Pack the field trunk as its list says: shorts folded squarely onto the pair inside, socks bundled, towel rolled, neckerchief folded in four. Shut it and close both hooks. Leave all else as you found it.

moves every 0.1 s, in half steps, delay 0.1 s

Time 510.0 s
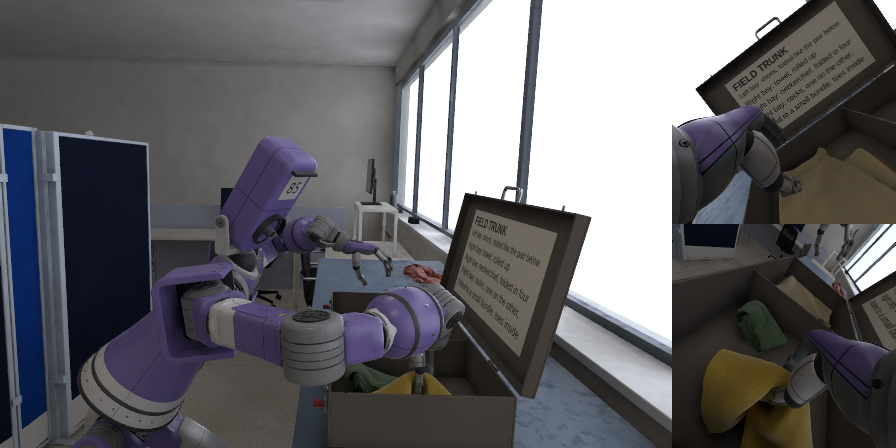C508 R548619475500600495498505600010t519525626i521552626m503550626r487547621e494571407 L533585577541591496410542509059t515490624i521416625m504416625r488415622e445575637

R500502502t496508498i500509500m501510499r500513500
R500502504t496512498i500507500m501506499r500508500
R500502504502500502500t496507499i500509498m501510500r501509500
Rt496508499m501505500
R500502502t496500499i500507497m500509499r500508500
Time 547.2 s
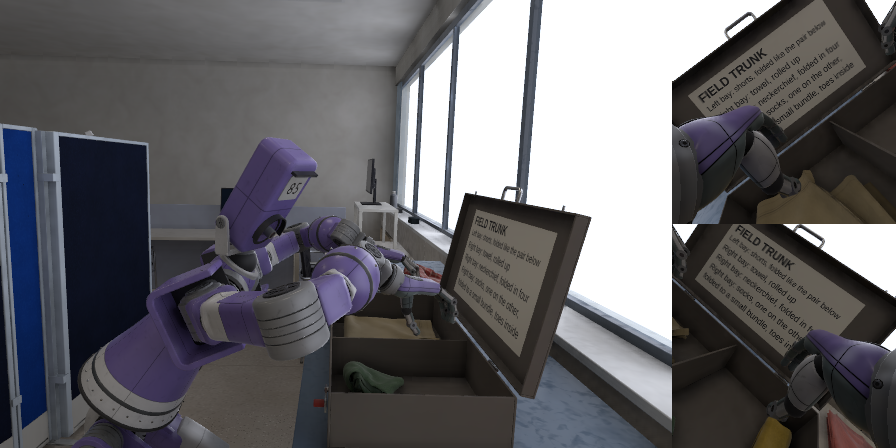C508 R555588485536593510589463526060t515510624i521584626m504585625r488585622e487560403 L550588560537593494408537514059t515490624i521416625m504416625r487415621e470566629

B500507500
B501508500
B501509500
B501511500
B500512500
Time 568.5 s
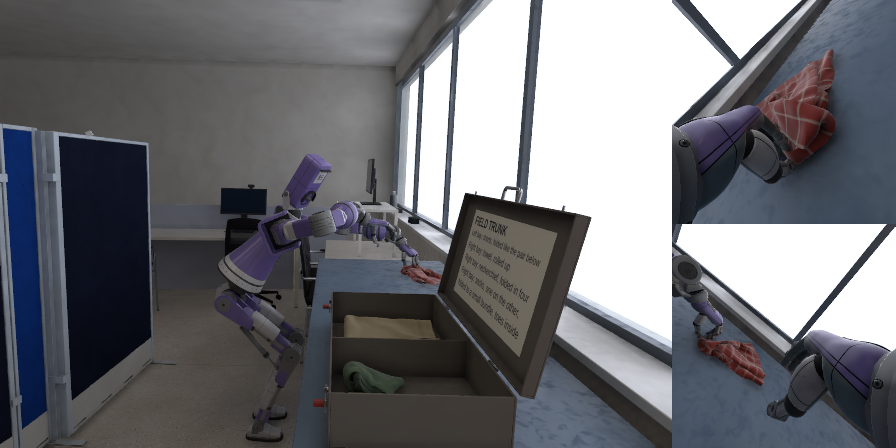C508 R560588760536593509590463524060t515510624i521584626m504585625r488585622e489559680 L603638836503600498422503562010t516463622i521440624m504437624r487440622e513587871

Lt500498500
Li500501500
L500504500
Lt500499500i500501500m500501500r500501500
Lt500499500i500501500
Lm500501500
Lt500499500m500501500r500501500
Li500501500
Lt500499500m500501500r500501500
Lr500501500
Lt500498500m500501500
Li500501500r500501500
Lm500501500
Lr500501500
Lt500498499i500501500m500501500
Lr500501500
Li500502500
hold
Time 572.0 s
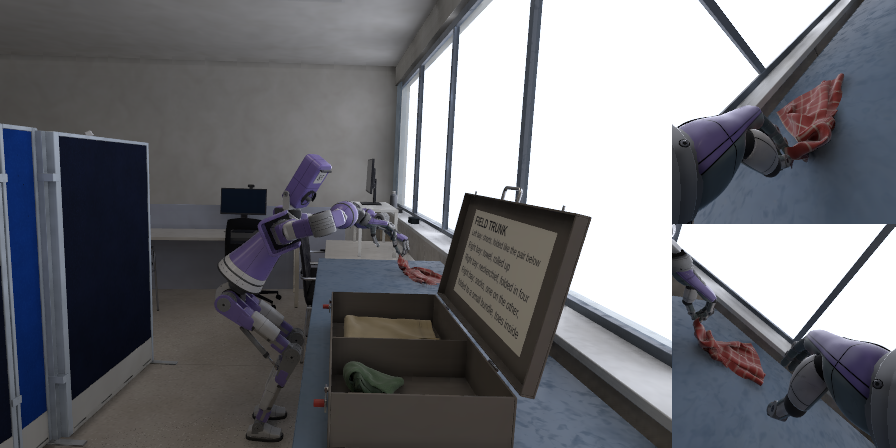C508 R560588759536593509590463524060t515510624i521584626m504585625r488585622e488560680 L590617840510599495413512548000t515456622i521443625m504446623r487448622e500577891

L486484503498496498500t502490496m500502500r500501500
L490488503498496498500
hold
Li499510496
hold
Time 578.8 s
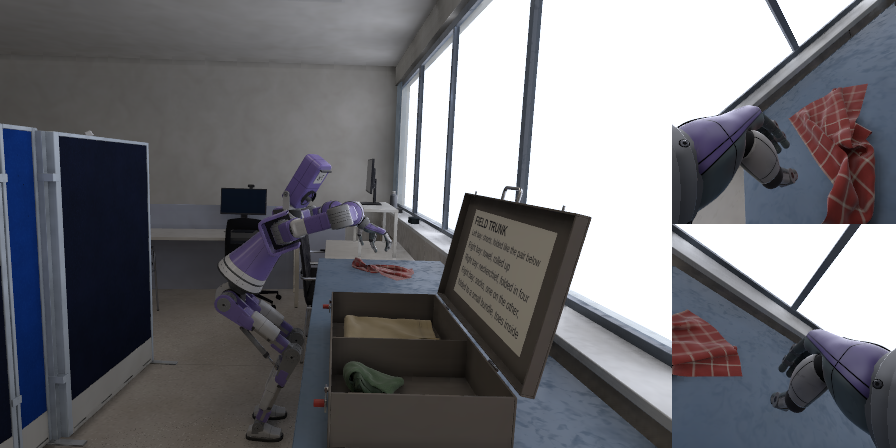C508 R557600773518598500598482493033t515523624i521571625m504571625r488572622e506555701 L548606859512599498402512513034t515478624i521429626m504429625r487428622e463575913

R497508508500506504500 L567482485500490498500
R499508508500506502500 L565482487500492496500
R499508508500504502500 L557482488500492496500e548486477
R497506508500504502500 L549486490500492498500
R498504506500504502500 L537488493500494498500
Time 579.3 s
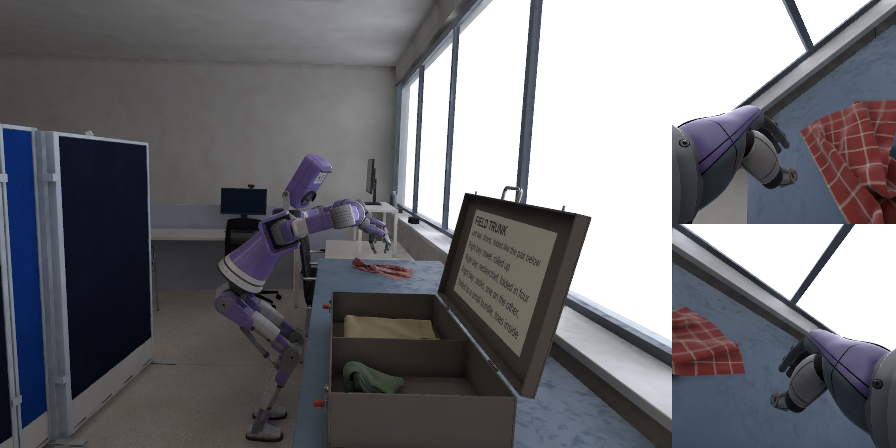C508 R556602775515599498598485488033t515523624i521571625m504571625r488572622e508555705 L565602856513599499401513505034t515478624i521429626m504429625r487428622e479572907

R500502504500502502500 L524494496
hold
L502500498
L500500500
hold
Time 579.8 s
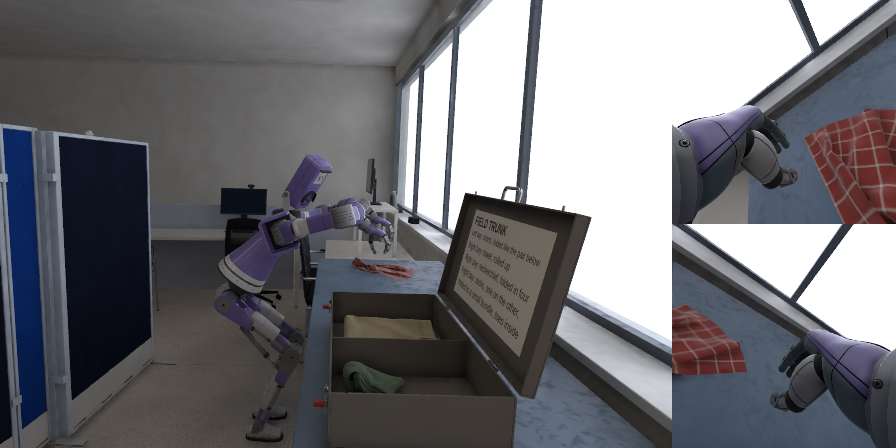C508 R556603776514599498598486486033t515523624i521571625m504571625r488572622e509555706 L571600855514599500401514502034t515478624i521429626m504429625r487428622e484571904

Rr500498500 Lt500499500i500501500m500502500r500501500
R506504502500506500500t500504499i500497499m500499500 L502500502
R510508507500510502500t500501500i500498500 L504500504m500501500
R517514513502516502500t500504500i500498500 L507502509500502500500
R521516518502522502500t500507499i500497500m500498500 L507504509
R524520522502524502500t500499500i500501500m499500500 L509504511500504502500
R528522522502528504500i500501500e522504556 L511502513
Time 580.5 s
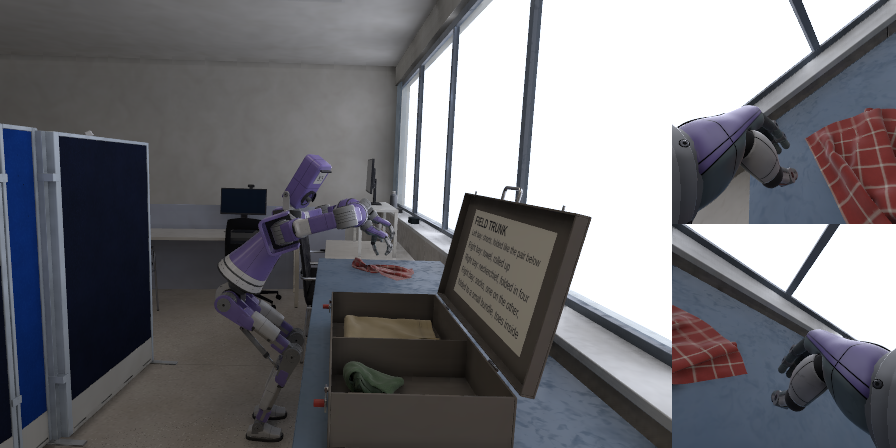C508 R559605778512599498596488475027t515527624i521569625m504570625r488570622e512556712 L572601856514599500401514503032t515477624i521430626m504430625r487429622e484572904

R530522522502528504500m500501500 L511502513500504502500
R530522524502530502500 L511504513
R528524524500528502500 L511504511500504502500
R528522522500528502500 L511504513
R528522522502528502500 L511504513500504500500
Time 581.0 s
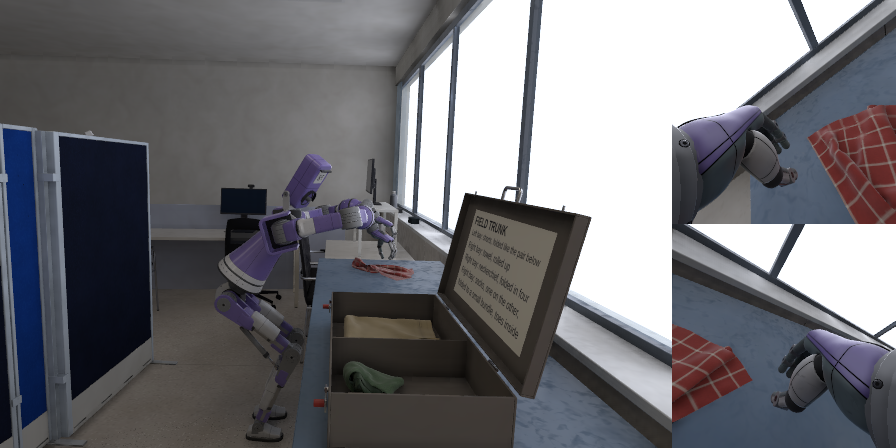C508 R567611784508600496587491451031t515524624i521570625m504570625r488570622e518559727 L575602859512599499401512507032t515477624i521430626m504430625r487429622e484572904

R527520520502528502500 L511504513500504500500
R521518518502528502500 L511504511500504502500
R519520515502528502500 L513506511
R523530518502526502500 L521510516500504502500
R526544522502522502500e500526554 L531514520500504504500
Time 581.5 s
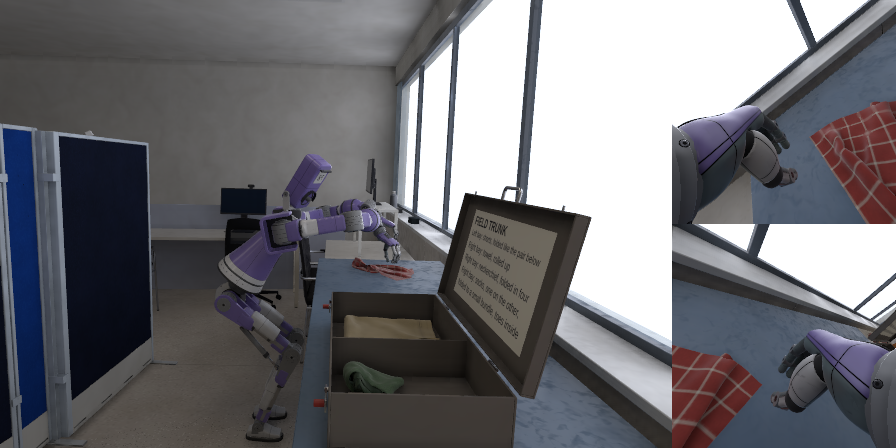C508 R573617789504600496571495430031t515524624i521570625m504570625r488570622e520564741 L578603862511599499401511510032t515477624i521430626m504430625r487429622e485572903

R523548520502520500500 L536518523502504504500
R517544515502518500500 L536518523502504502500
R511532509500514500500e498534530 L527514516500502502500
R508522507500510500500e498532522 L519510511
hold
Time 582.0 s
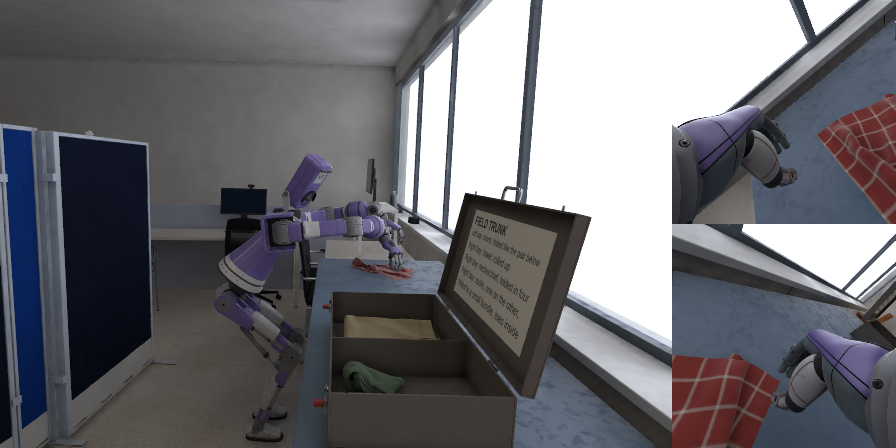C508 R578627794502600497557497418031t515524624i521570625m504570625r488570622e521572754 L586607868507600499401507513032t515477624i521430626m504430625r487429622e490574900

R500504502
hold
L500500500
R500502500
R502514500
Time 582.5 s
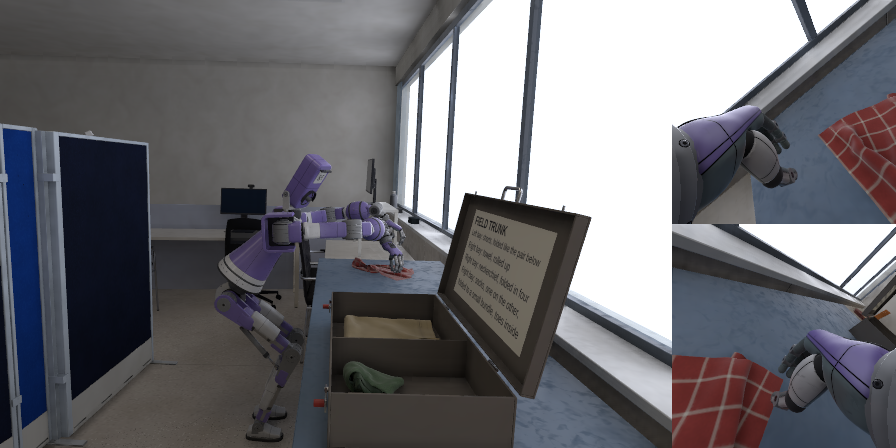C508 R578629794502600497556497417031t515524624i521570625m504570625r488570622e520574755 L587608868507600499401507513032t515477624i521430626m504430625r487429622e491574899

R504526502500500498500
R504534502e500534502
R504532502
R502520500 L500500500500502500500
hold
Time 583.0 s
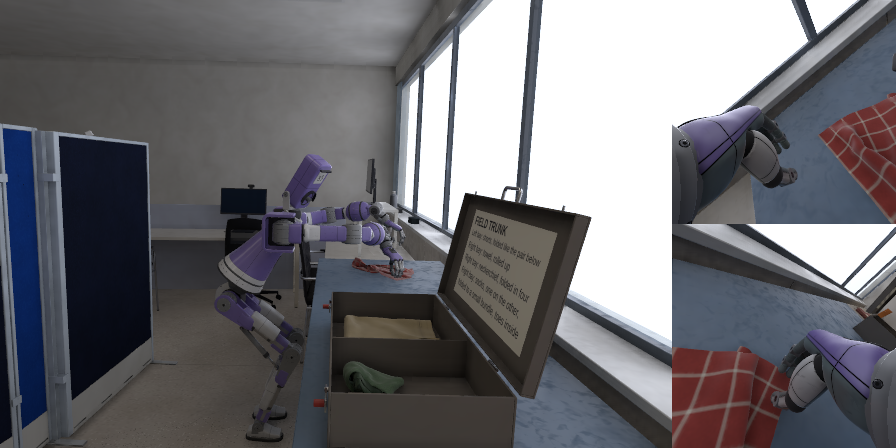C508 R579636795502600497556496417031t515524624i521570625m504570625r488570622e520580756 L587608868507600499401507513032t515477624i521430626m504430625r487429622e491574899

hold
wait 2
R500502500
R500504500
hold
R502504500
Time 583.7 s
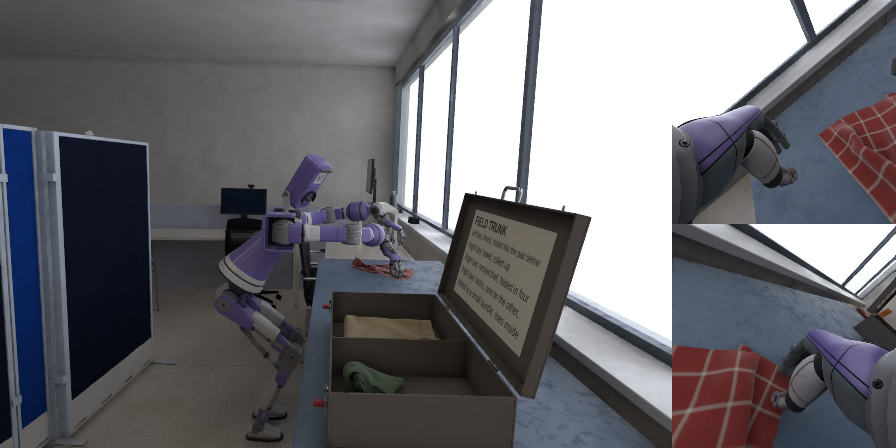C508 R579637795502600497556496417031t515524624i521570625m504570625r488570622e520581756 L587608868507600499401508514032t515477624i521430626m504430625r487429622e491574899

hold
R500504500
hold
R500504500t500501500i500499500r500496500
R500506500t500506499i500497499m500499499r500495500
Rt500500501i500499500m500499500r500497500
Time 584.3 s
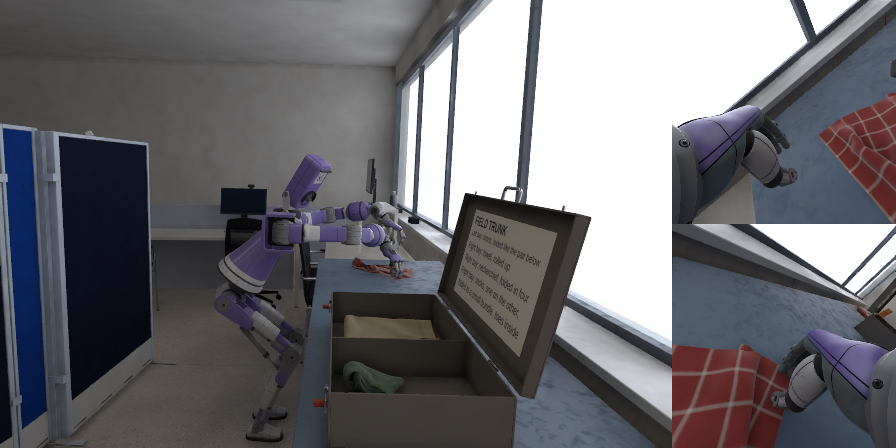C508 R580637795503600497556496417031t515524624i521570625m504570625r488570622e520581756 L587608868507600499401508514032t515477624i521430626m504430625r487429622e491574899

R500504500t501503500i500499500r500498500
R500502500500500500500t501506499i500497500m500498500
Rt501509498i500495499m500497500r500498500
Rt501508498i500495499r500498500
R500502500t499496501i500502500m500501500r500501500
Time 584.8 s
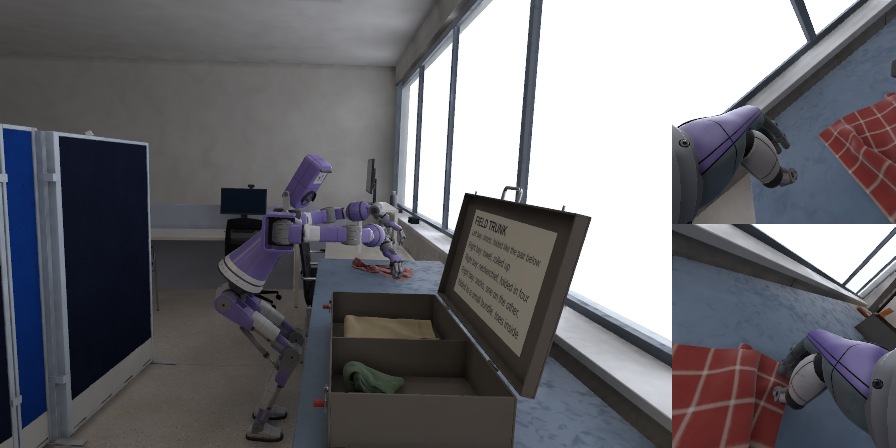C508 R579637795502600497556497417018t516533623i521564624m504567625r488565622e520581756 L587608868507600499401507514032t515477624i521430626m504430625r487429622e491574899

R500502500t499498501i500500501m499500500r500498500
R500504500t500503500i500498500m500499500
Rt500506499i500495499m500497500r500497500
Ri500496499r500498500
Rt500504499i500497499m500497499r500498500
R500502500m500498500r500498500
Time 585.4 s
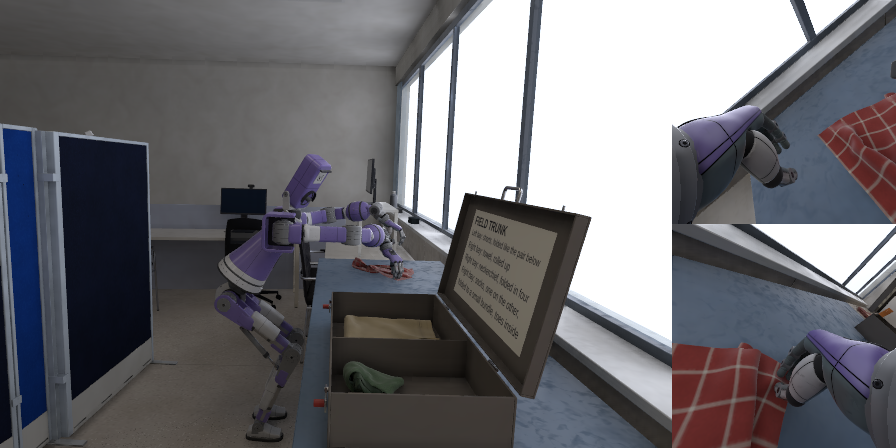C508 R579638795503600497556496417010t516538622i521561624m504565624r488562622e520581756 L587608868507600499401508514032t515477624i521430626m504430625r487429622e491574899

R500502500i500498500
Rt500502500
R500504500m500499500r500499500
Rt500502500i500498500r500498500
Rt500502500m500498500
Rt500503499
Ri500498499m500498500r500499500
R500502500r500499500
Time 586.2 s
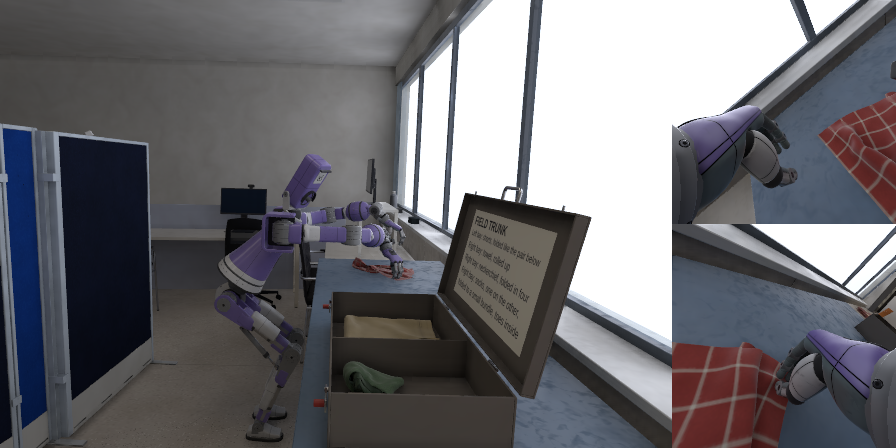C508 R579638795503600497556496417004t516540622i521558624m504562624r488558622e520581756 L587608868507600499401508514032t515477624i521430626m504430625r487429622e491574899

hold
R500504500i500498500r500499500
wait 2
Rm500499500
Rt501503500
R500502500
Rm500499500r500499500
Rt500503499i500497500m500498500
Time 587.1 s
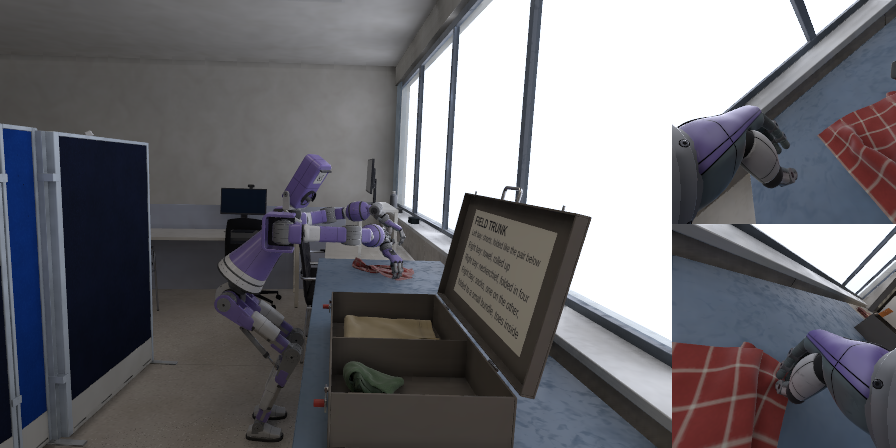C508 R579638795503600497556496417002t516541622i521557624m504560624r488557622e520581756 L587608868507600499401508514032t515477624i521430626m504430625r487429622e491574899

Rt500504499
Rr500499500
Ri499497499m500498500r500498500
Rt501505499i499496499
hold
R500500500t501508497i500494498m500498499r500499500
R500494500t502509497i500493498m500497499r500499500
R500488500
R500482500r500499500
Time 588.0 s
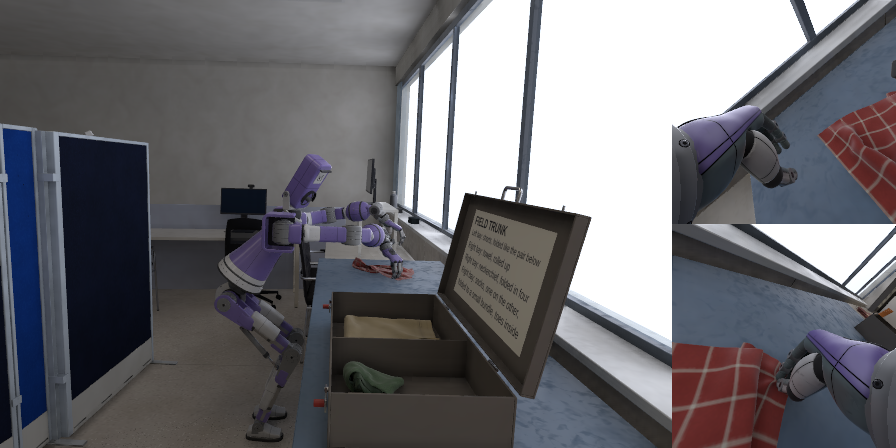C508 R579637795503600497556496417000t515545621i521554624m504557624r488554622e520581756 L587608868507600499401507514032t515477624i521430626m504430625r487429622e491574899

R500480500m500498500r500499500
R500482500t501506498i499494498r500499500
R500488500t500494503i500500501m500501502r500498500
R502494500t500497503i500497501m500498502r500497500
Rt501499502i500496500m500497501r500499500
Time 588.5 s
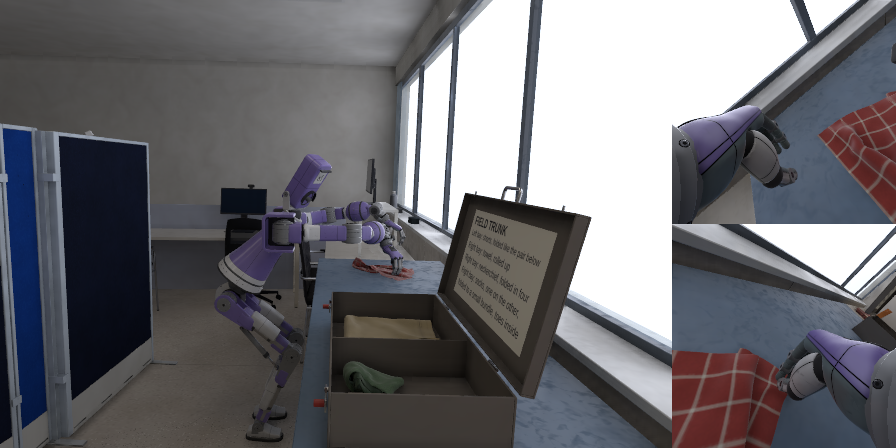C508 R579633795502600497556496417000t514545622i521555625m504555624r488552622e520579756 L587608868507600499401508514032t515477624i521430626m504430625r487429622e491574899

R500500500t501499500i500498499m500499499
Rt501507498i500495498m500498499
Rt501505499i500496499
Rm500499500
R500500502500502502500t501500499i500499499m500501500r500502500
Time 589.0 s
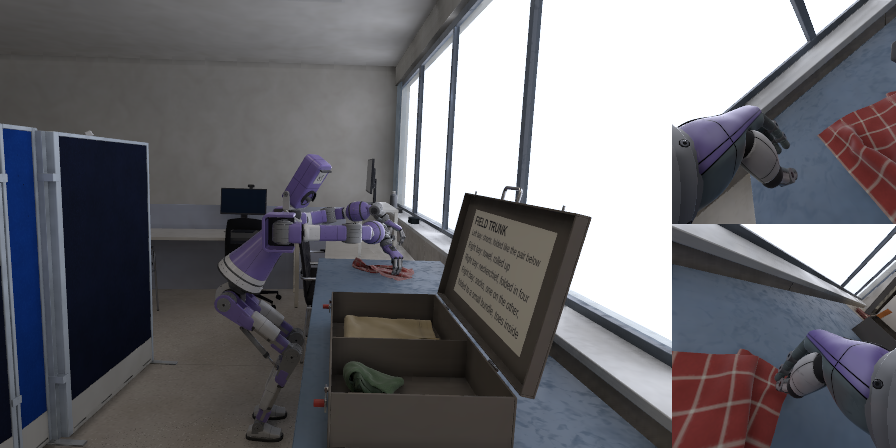C508 R579633795503600497556496417000t514543624i521553626m504552625r488551622e520579756 L587608868507600499401508514032t515477624i521430626m504430625r487429622e491574899

R500502504502504502500t501497499i500501499m500502500r500504500
R500502504t501490500i500511501m500508500r500510500
R500502504t500495500i500503500m500503500r500504500
Rt500492500i500507500m500507500r500507500
R500502504t500497500i500501499m500503500r500503500
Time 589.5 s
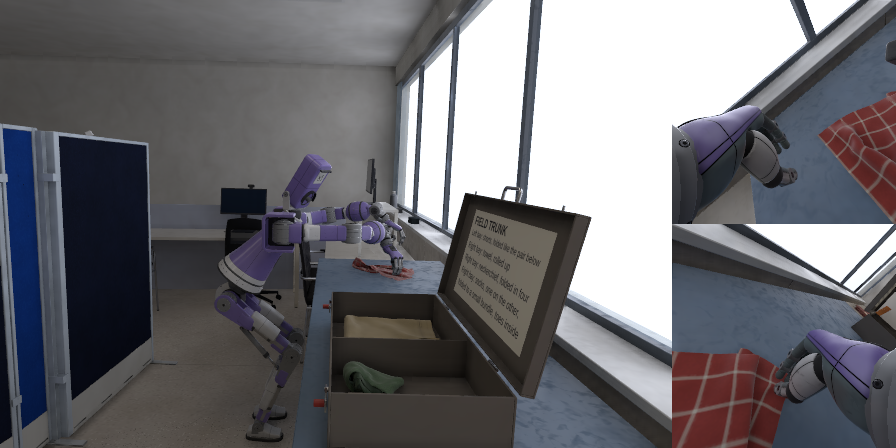C508 R579633795502600498554498416007t515536624i522559626m504558625r488558622e520579757 L587608868507600499401508514032t515477624i521430626m504430625r487429622e491574899

Rt500492500i500508499m500508500r500508500
R500502504t500497500i500503500m500503500r500503500
Rt500492500i499508500m500507500r500507500
R500502504t500497500i499503500m500503500r500503500
Rt500492500i500507500m500507500r500507500
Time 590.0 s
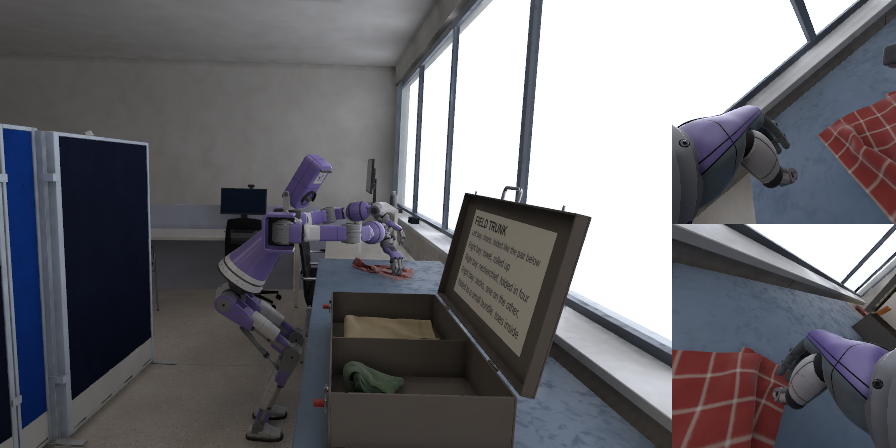C508 R579633796502600498554498416020t515529624i521565625m504565625r488565622e520579758 L587608868507600499401508514032t515477624i521430626m504430625r487429622e491574899

R500502504t500497500i500503500m500503500r500503500
Rt500493500i500507500m500507500r500507500
R500502504t500497500i500503500m500503500r500503500
Rt500493500i500506500m500506500r500506500
R500504504m500504500
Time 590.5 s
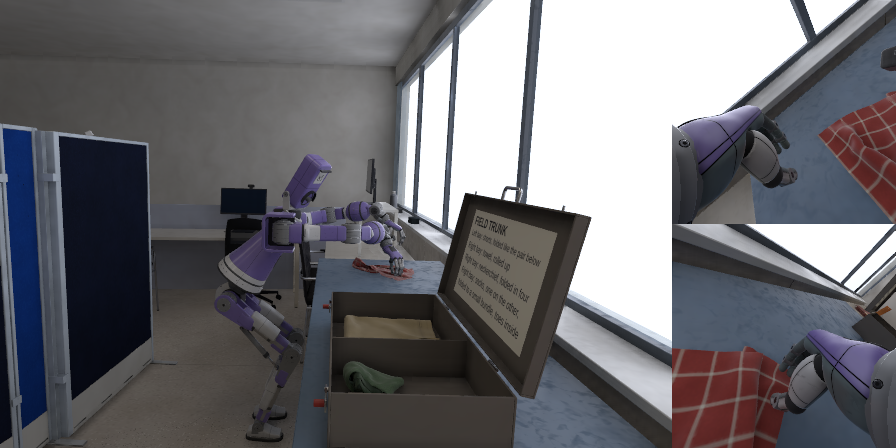C508 R579634797502600498554498416037t515521624i521573625m504573625r488574622e520580759 L587608868507600499401508514032t515477624i521430626m504430625r487429622e491574899

R500512502
R498518500
R498512500
hold
hold
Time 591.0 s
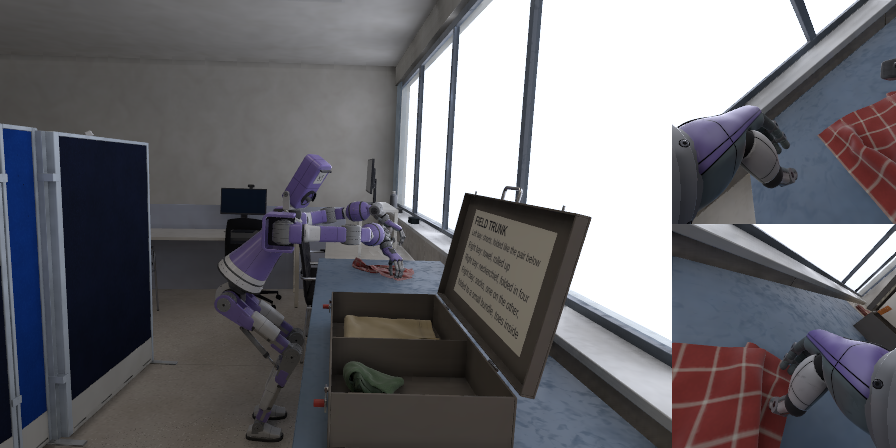C508 R579636798502600498554498416046t515516624i521577625m504577625r488577622e520581759 L587608868507600499401507514032t515477624i521430626m504430625r487429622e491574899

R500500500
R500504500
R500508500
R500508500
R500508500
R500510500
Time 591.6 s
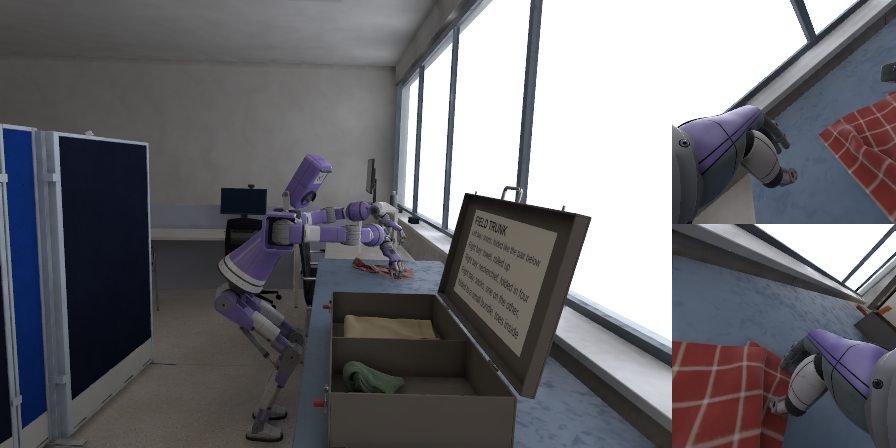C508 R579637798502600498554498416046t515516624i521577625m504577625r488577622e520582760 L587608868507600499401508514032t515477624i521430626m504430625r487429622e491574899

hold
Rt501500501
R500508500t501501500r500498500
Rt501509500i500496500m500498500r500495500
Rt502516498i500492499m500496499
Rt502521496i500489498m500494499
Rt502519496i500489498m500493499r500496500
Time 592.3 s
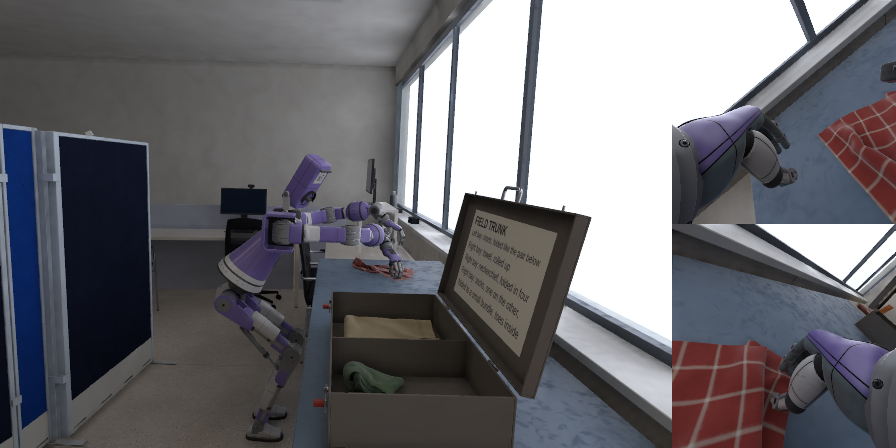C508 R579637798501600499554498416032t515526623i521571625m504574625r488573622e520582760 L587608868507600499401508514032t515477624i521430626m504430625r487429622e491574899

Rt501508498i500494499r500495500
Rt500499501i500499501r500494500
R500506500t499494502m500498501r500495500
Rt499493502i500503501m500500501
R500508500t499494502i500503501m500500501r500497500
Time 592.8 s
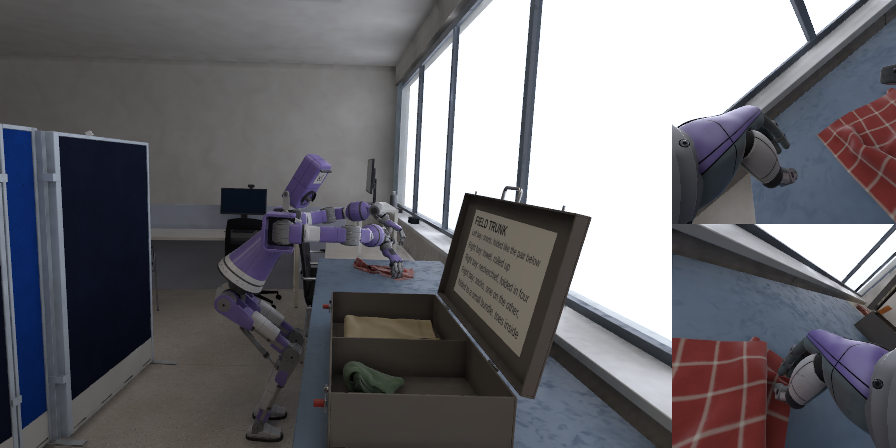C508 R579638797502600498554497416017t516534622i521565624m504568624r488565622e520582760 L587608868507600499401508514032t515477624i521430626m504430625r487429622e491574899

Rm500500501
Rt499493502i500503501m500501501r500502500
Rt499490502i500505501m500504501r500507500
Rt499488502i500506501m500505501r500508500
Rt499488502i500506501m500505501r500506500
Rt499488502i500505501m500504501
R498508502t500488502i500504500
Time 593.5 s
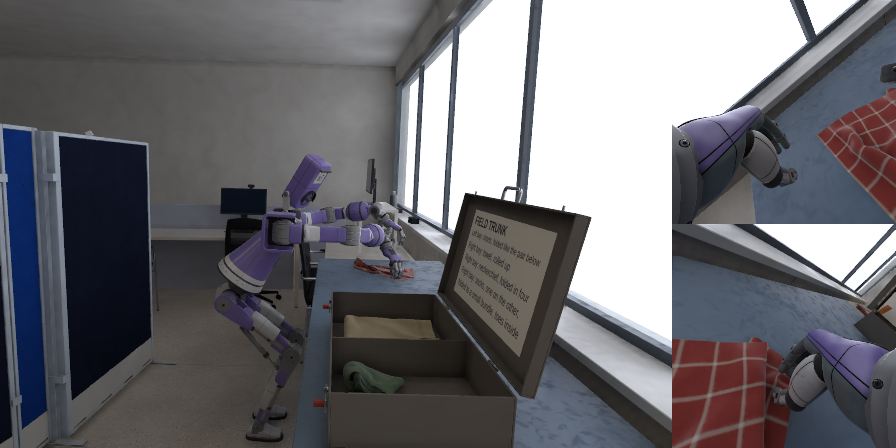C508 R579637797502600498554497416027t515529623i521570625m504571625r488572622e520582760 L587608868507600499401508514032t515477624i521430626m504430625r487429622e491574899

Rt500488502
Rt500491502i500499500m500499501r500499500
Rt500499501i500498500m500499500r500496500
Rt501509499i500494499m500497499r500495500
R500508502t501517496i500491498m500495498
